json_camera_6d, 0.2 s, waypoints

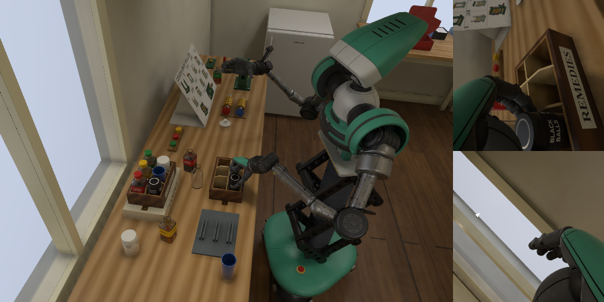R 52 -341 1425, -20 55 -81, -91 -42 -6, 96, tips 15 -12 123, 21 106 124, 4 106 125, -13 107 122, -28 104 102. L 37 111 1346, -51 70 50, 21 66 -72, 44, tips 16 -16 125, 24 -75 126, 6 -75 126, -10 -43 55, -22 -42 50. Base. Camera 1061, 5 -75 -66
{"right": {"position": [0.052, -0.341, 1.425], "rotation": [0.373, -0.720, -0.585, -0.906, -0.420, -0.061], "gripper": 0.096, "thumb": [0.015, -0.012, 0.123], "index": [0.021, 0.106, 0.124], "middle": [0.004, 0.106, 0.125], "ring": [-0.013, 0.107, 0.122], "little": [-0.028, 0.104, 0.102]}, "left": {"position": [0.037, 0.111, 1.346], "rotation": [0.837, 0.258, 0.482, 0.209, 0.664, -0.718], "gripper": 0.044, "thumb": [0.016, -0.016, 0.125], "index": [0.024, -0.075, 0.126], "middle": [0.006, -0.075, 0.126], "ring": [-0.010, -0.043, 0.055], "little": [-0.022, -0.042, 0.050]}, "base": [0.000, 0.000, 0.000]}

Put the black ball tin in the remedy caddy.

{"right": {"position": [0.052, -0.341, 1.425], "rotation": [0.373, -0.720, -0.585, -0.906, -0.420, -0.061], "gripper": 0.096, "thumb": [0.015, -0.012, 0.123], "index": [0.021, 0.106, 0.124], "middle": [0.004, 0.106, 0.125], "ring": [-0.013, 0.107, 0.122], "little": [-0.028, 0.104, 0.102]}, "left": {"position": [0.037, 0.114, 1.349], "rotation": [0.837, 0.258, 0.482, 0.209, 0.664, -0.718], "gripper": 0.029, "thumb": [0.017, -0.032, 0.122], "index": [0.023, -0.066, 0.125], "middle": [0.006, -0.067, 0.124], "ring": [-0.010, -0.044, 0.055], "little": [-0.021, -0.041, 0.051]}, "base": [0.000, 0.000, 0.000]}
